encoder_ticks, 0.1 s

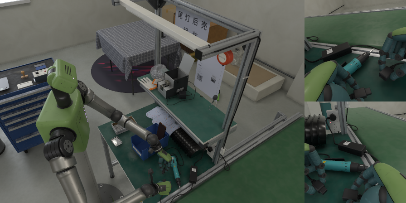R joints 23 43 -45 89 50 -29 48, 568 -177 32, 6 61 -79, 100 -10 0, 8, tips 15 30 124, 18 61 126, 7 44 63, -10 41 57, -22 41 51. L joints 36 9 -52 73 34 -48 32, 577 -85 34, -12 -38 -92, -94 34 -2, 6, tips 15 -30 124, 17 -58 126, 7 -45 63, -10 -42 56, -22 -42 51. Camera 440 -889 1329, 5 76 -65, 100 -7 0
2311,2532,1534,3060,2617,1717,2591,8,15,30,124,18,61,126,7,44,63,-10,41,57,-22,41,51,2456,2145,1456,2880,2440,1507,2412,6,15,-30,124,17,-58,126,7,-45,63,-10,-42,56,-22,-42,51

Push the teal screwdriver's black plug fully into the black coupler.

2281,2523,1562,3084,2557,1705,2645,0,18,50,118,20,40,117,7,45,63,-11,42,56,-22,42,51,2435,2119,1473,2887,2355,1496,2502,0,19,-52,117,20,-36,117,7,-45,63,-10,-44,56,-21,-41,51
